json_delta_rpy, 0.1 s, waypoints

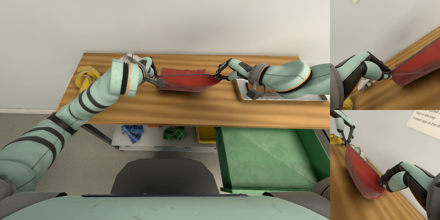R 456 -198 992, 23 40 -89, 85 37 38, 0, tips 11 40 101, 19 40 103, 3 45 105. L 466 39 992, 26 -26 -93, -96 -2 -27, 0, tips 13 -31 106, 18 -42 106, 4 -37 105. Base. Head 0 55. Camera 125 -1 1355, 47 0 -88, 0 -100 0

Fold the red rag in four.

{"right": {"position": {"x": -26.8, "y": 0.9, "z": -26.8}, "rotation": {"roll": 0.0, "pitch": 0.1, "yaw": 0.4}, "thumb": {"thumb_x": 3.8, "thumb_y": 12.1, "thumb_z": -5.9}, "index": {"index_x": -2.2, "index_y": -7.5, "index_z": -3.8}, "middle": {"middle_x": 0.5, "middle_y": -7.3, "middle_z": -3.7}}, "left": {"position": {"x": -27.0, "y": 1.0, "z": -26.5}, "rotation": {"roll": -0.6, "pitch": 0.3, "yaw": -1.2}, "thumb": {"thumb_x": 2.6, "thumb_y": -28.3, "thumb_z": -11.9}, "index": {"index_x": -2.7, "index_y": 16.9, "index_z": -7.6}, "middle": {"middle_x": 0.2, "middle_y": 6.8, "middle_z": -3.3}}, "base": {"forward": 0.7, "left": 0.0, "turn_left": 0.0}, "head": {"pan": 0.0, "tilt": -0.5}}
